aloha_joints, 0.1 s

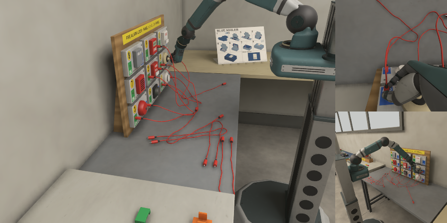R joints 20 60 77 9 -158, 739 -276 1005, 78 -52 -35, -16 37 -91, 2, tips 17 35 124, 16 59 125, 7 45 64. Torso joints 796. Base. Camera 155 1236 1442, 34 -83 -45, -93 -36 -4
[0.349, 1.040, 1.350, 0.157, -2.761, 0.02, 0.017, 0.035, 0.124, 0.016, 0.059, 0.125, 0.007, 0.045, 0.064, 0.796, 0.000, 0.000, 0.000]

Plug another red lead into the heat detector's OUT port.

[0.351, 1.043, 1.352, 0.144, -2.770, 0.00, 0.016, 0.041, 0.122, 0.017, 0.052, 0.123, 0.007, 0.045, 0.064, 0.796, 0.000, 0.000, 0.000]
